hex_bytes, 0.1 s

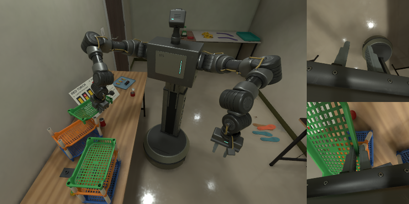R -347 676 704, -27 95 17, 80 32 -51, 9. L 307 608 368, 1 100 0, -85 1 53, 36. Base. Camera 943, 1 65 76, 100 -1 0

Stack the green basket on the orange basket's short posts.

800800800800800800FF7800800800800800800AB39107FE7BA
